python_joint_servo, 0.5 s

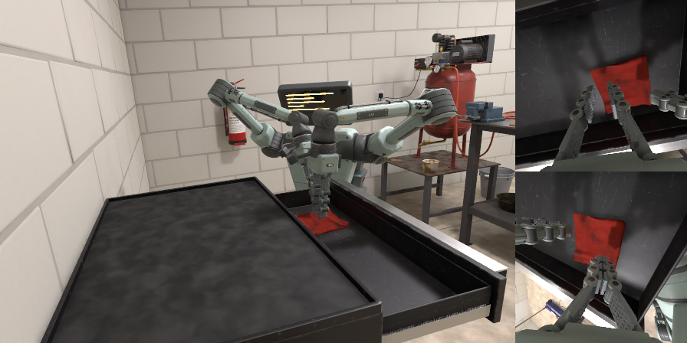R joints 136 16 -108 113 -69 53 137, 448 110 923, 31 32 -90, -64 -64 -44, 0. L joints -50 142 63 93 123 -85 2, 550 159 926, 1 -7 -100, -71 -71 4, 24. Torso joints 231. Camera 1367 451 1291, -83 -49 -28, -49 87 -7
right.servo_j([2.374, 0.275, -1.888, 1.971, -1.197, 0.926, 2.397])
right.gripper.move(0.000)
left.servo_j([-0.871, 2.484, 1.099, 1.621, 2.144, -1.489, 0.040])
left.gripper.move(0.024)
torso.move(0.231)

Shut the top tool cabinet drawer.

left.servo_j([-0.711, 2.267, 1.102, 1.798, 2.117, -1.506, 0.039])
left.gripper.move(0.014)
